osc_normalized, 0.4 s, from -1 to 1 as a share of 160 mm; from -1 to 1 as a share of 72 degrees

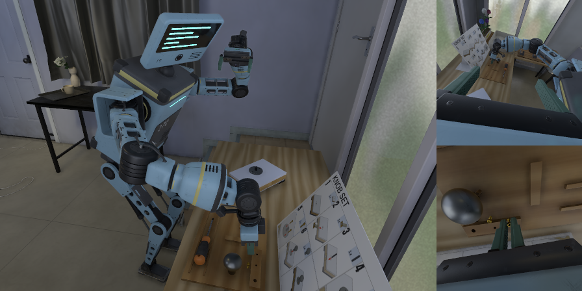R 607 -452 49, 12 3 -99, -18 98 1, 8. L 411 40 491, 14 -92 -38, -99 -16 3, 110. Base. Camera 650 -1007 692, -24 85 -47, 96 29 3

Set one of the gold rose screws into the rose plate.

[-0.034, 0.361, 0.289, 0.001, -0.002, 0.054, 1.00, 0.000, 0.000, 0.000, 0.000, 0.000, 0.000, -1.00, 0.000, 0.000, 0.000]
